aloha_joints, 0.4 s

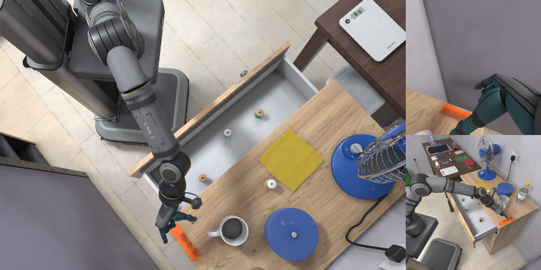R joints 61 35 2 85 -58 32 137, 309 -560 284, 47 -43 -77, -74 -66 -9, 61, tips 13 -11 103, 13 89 104, 5 37 62. Torso joints 527. Camera 359 -459 1201, -1 18 -98, 100 8 1
[1.068, 0.605, 0.032, 1.476, -1.012, 0.554, 2.384, 0.75, 0.013, -0.011, 0.103, 0.013, 0.089, 0.104, 0.005, 0.037, 0.062, 0.527]

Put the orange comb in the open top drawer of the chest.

[1.041, 0.710, -0.048, 1.453, -1.110, 0.509, 2.404, 0.75, 0.013, -0.010, 0.103, 0.014, 0.089, 0.104, 0.005, 0.037, 0.062, 0.527]
